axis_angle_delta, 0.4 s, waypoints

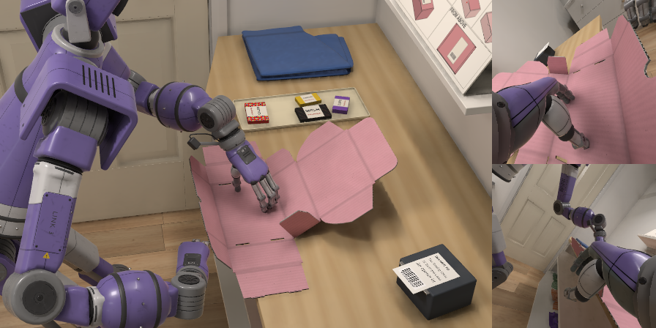R 260 -176 762, 11 49 -87, 19 84 50, 36, tips 15 21 124, 21 72 125, 4 73 125, -13 73 122. L 434 33 767, 12 7 -99, -54 84 -1, 83, tips 15 2 125, 21 -96 125, 4 -96 125, -12 -97 122. Base. Camera 143 -1427 2023, 15 78 -61, 98 -18 0

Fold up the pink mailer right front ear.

right position: 4.3 -1.3 1.9; rotation: -0.16 0.00 0.99 2.3; thumb: 0.0 0.0 0.0; index: 0.0 0.0 0.0; middle: 0.0 0.0 0.0; ring: 0.0 0.0 0.0
left position: -0.1 0.2 -1.0; rotation: 0.75 0.64 -0.16 0.5; gripper: 8.0; thumb: -0.1 -0.3 0.0; index: 0.1 0.1 0.0; middle: 0.0 0.0 0.0; ring: 0.0 0.0 0.0
base: 0.0 0.0 0.0
